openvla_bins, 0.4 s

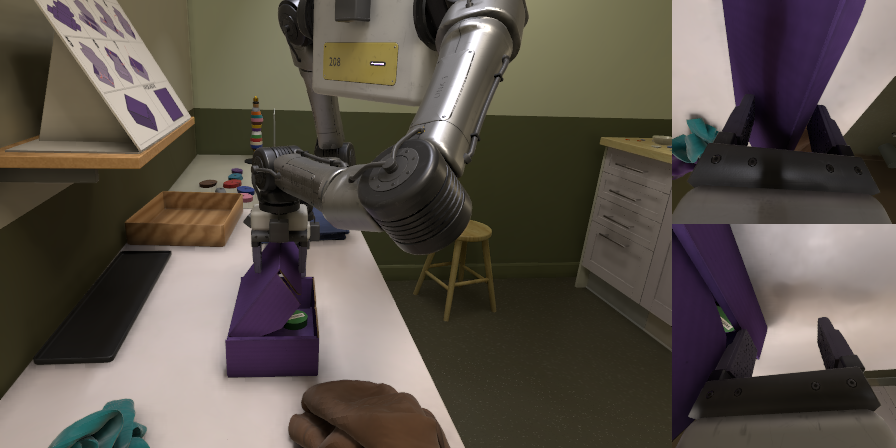R -86 88 1033, -3 96 27, -8 -27 96, 76. L -100 70 854, -3 95 32, 100 0 9, 66. Base. Camera 507, 4 -94 -33

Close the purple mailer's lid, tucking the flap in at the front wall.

128 128 128 128 128 128 207 136 143 134 127 125 138 178 128 128 128
